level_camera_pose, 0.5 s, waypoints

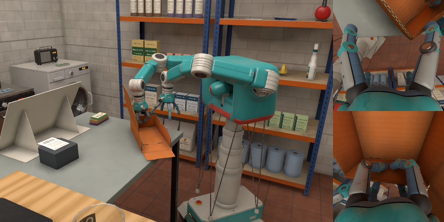R -123 585 1448, 13 99 5, -89 9 45, 11, tips 0 -11 118, 13 0 117, 0 13 119, -13 0 119. L 4 553 1488, -6 100 -2, -95 -6 -29, 126, tips 0 86 116, 80 0 119, 0 -80 119, -80 0 119. Base. Camera 1424, 1 34 94, 100 -2 0
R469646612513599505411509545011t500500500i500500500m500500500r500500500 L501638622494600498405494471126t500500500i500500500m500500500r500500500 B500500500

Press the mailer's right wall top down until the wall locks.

R469646612513599504411510545011t500496502i505500503m500498500r501500500 L501644621500600500404500471126t500482508m500499500r501500500
